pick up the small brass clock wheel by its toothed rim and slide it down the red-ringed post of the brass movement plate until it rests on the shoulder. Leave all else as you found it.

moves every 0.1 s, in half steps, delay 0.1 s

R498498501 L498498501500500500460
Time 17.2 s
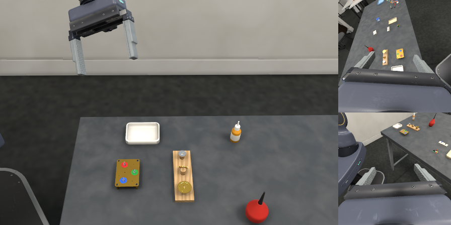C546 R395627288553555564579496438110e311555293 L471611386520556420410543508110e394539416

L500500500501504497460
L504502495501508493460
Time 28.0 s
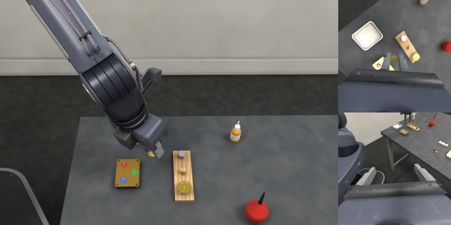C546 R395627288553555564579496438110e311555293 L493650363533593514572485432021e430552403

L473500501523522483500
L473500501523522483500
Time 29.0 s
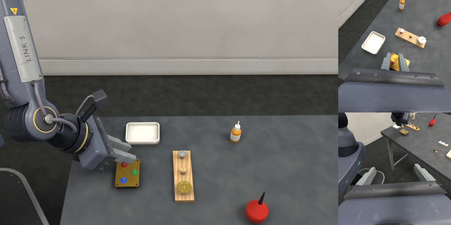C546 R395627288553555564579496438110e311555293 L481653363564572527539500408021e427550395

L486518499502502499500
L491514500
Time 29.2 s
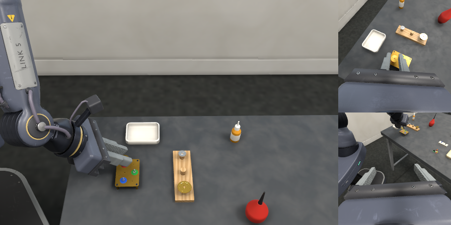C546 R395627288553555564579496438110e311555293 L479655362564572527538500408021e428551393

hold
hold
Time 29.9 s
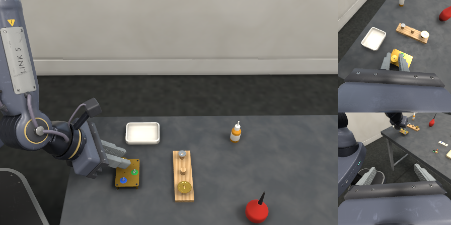C546 R395627288553555564579496438110e311555293 L479656362564572527538500408021e428551392

hold
hold
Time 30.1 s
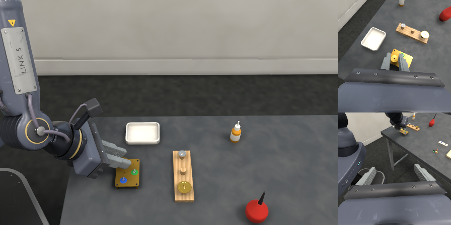C546 R395627288553555564579496438110e311555293 L479656362564572527538500408021e429551392

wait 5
L499498503
L500498504
L502500504
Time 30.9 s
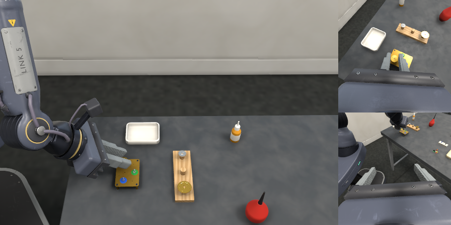C546 R395627288553555564579496438110e311555293 L479656363564572527538500408021e428551393

hold
hold
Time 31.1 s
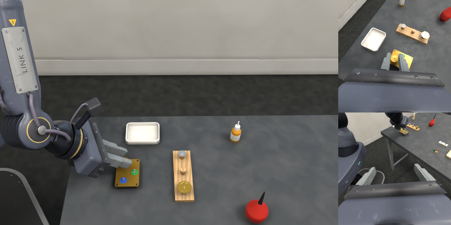C546 R395627288553555564579496438110e311555293 L480656363564572527538500408021e429552393

L499502503
hold
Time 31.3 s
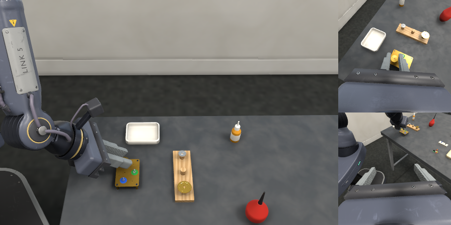C546 R395627288553555564579496438110e311555293 L480657363564572527538500408021e429552392

L498504501
L498504501
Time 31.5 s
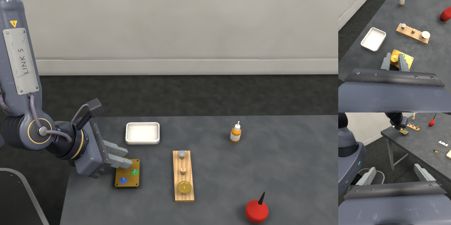C546 R395627288553555564579496438110e311555293 L480657363564572527538500408021e429552392

L498506501
L498506501
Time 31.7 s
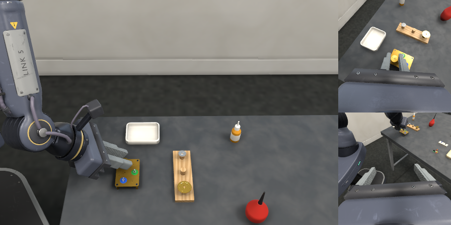C546 R395627288553555564579496438110e311555293 L480658363564572527538500408021e429552392

L498506501
L498504501
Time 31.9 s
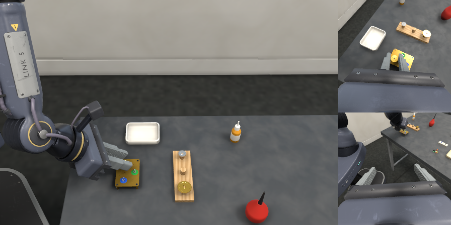C546 R395627288553555564579496438110e311555293 L480659363564572527538500408021e430553391

L498504501
hold
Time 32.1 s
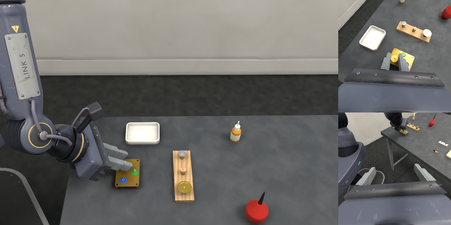C546 R394627288553555564579496438110e311555293 L480659363564572527538500408021e430553391

hold
L498498501
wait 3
L498498501500500500509
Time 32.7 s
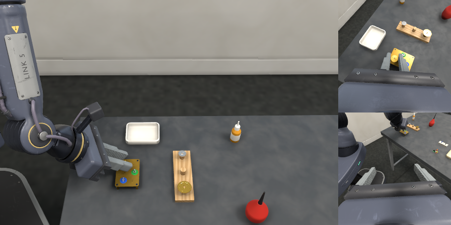C546 R395627288553555564579496438110e311555293 L480659363564572527538500408021e430553391

hold
hold
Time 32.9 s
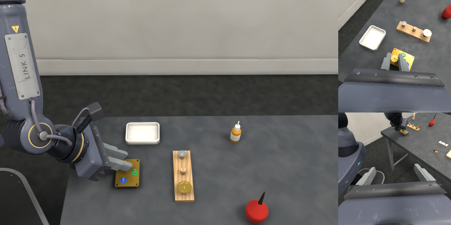C546 R395627288553555564579496438110e311555293 L480659363564572527538500408028e430553391

hold
hold
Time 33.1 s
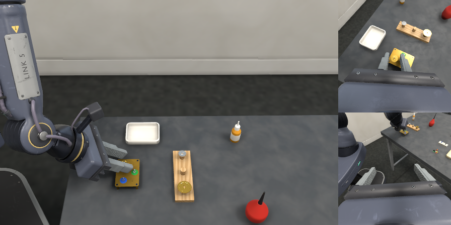C546 R395627288553555564579496438110e311555293 L480659363564572527538500408030e430553391

hold
L496482502500500500540
L493464499
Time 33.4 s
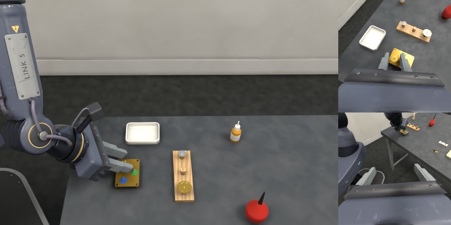C546 R395627288553555564579496438110e311555293 L480658363564572527538500408044e429552392

L486446496
L480436493
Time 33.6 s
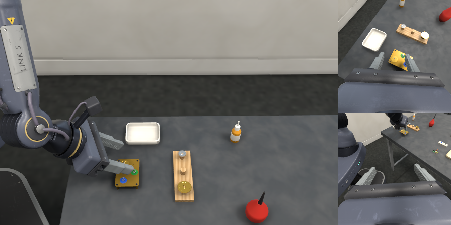C546 R395627288553555564579496438110e311555293 L478652362564572527538500408070e426550395

L471424488
L463418486
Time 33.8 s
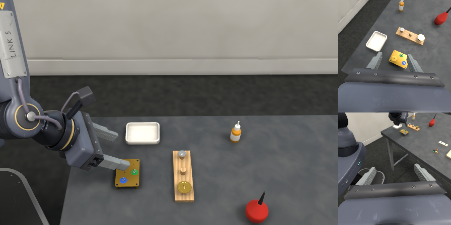C546 R395627288553555564579496438110e311555293 L476645361564572527538500408070e422547399

L460420485
L466432487
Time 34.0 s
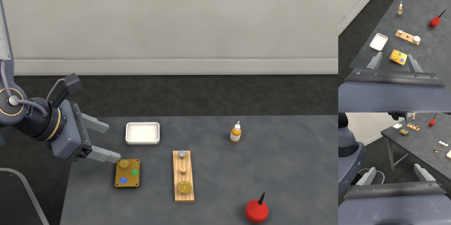C546 R394627288553555564579496438110e311555293 L471636360564572526538500407070e417544403

L471446488
L478462494
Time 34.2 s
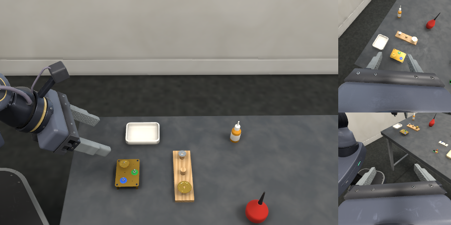C546 R394627288553555564579496438110e311555293 L468629358564572526538500407070e415543405

L488480495
L495492498
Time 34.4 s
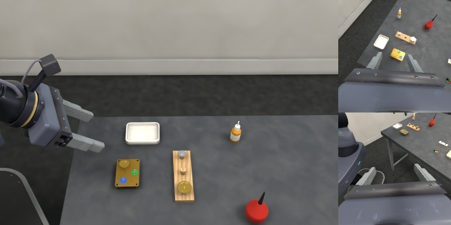C546 R394627288553555564579496438110e311555293 L467627357564572527538500408070e414543406

hold
hold
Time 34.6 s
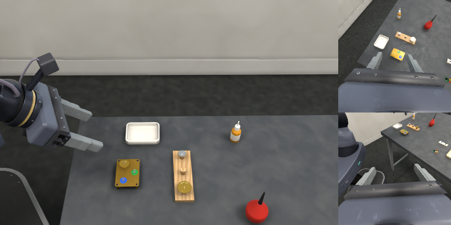C546 R395627288553555564579496438110e311555293 L467627357564572527538500408070e414543406

hold
hold
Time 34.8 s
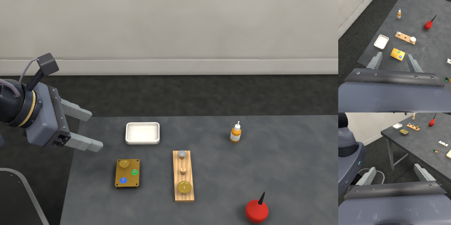C546 R395627288553555564579496438110e311555293 L467627357564572527538500408070e414543406

hold
hold
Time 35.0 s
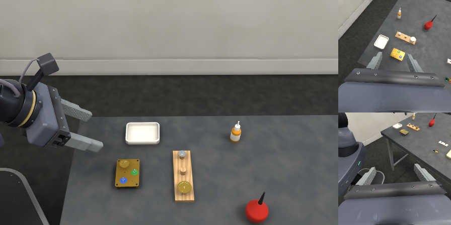C546 R395627288553555564579496438110e311555293 L467627357564572527538500408070e414543406

hold
hold
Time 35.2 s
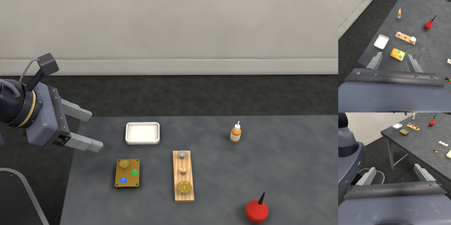C546 R395627288553555564579496438110e311555293 L467628357564572527538500408070e414543406

done
